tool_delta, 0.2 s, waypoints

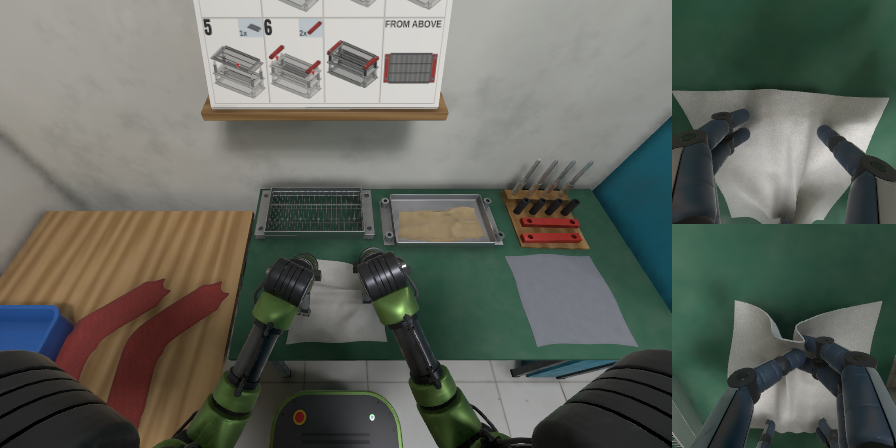R 85 731 308, 0 100 0, 0 0 -100, 0, tips 0 13 137, 12 22 145, -12 17 144. L -75 748 301, 0 100 -1, 16 1 99, 74, tips 0 46 146, 12 -45 147, -12 -45 147. Base. Head 0 55. Camera 1573, 0 82 57, 100 0 0

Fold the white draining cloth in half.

Rt500506496i500487496m500494498 L499500504500500500501t500501499i500499500m500500500 B500500500
